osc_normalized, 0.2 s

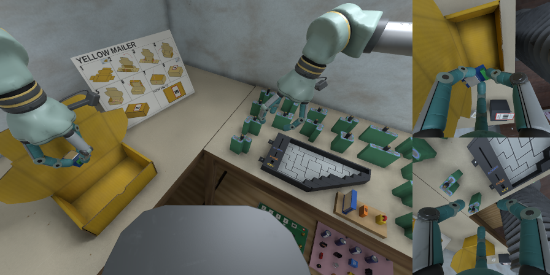R 490 -206 170, 0 20 -98, -98 18 3, 67, tips 0 -42 146, 36 21 147, -36 21 146. L 332 299 195, -1 1 -100, -28 -96 0, 23, tips 0 18 145, 18 -10 146, -17 -9 146. Base. Head 0 48. Camera 104 1 516, 67 0 -75, 0 -100 0

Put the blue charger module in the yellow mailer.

[0.000, 0.000, 0.000, 0.000, 0.000, 0.000, 0.05, 0.000, 0.000, 0.000, 0.000, 0.000, 0.000, 0.000, 0.000, 0.000, 0.030, -0.016, -0.286, -0.001, 0.003, -0.232, 0.89, 0.000, 0.000, 0.000, 0.000, 0.000, 0.000, 0.000, 0.000, 0.000, 0.000, 0.000, 0.000, 0.000, 0.000]
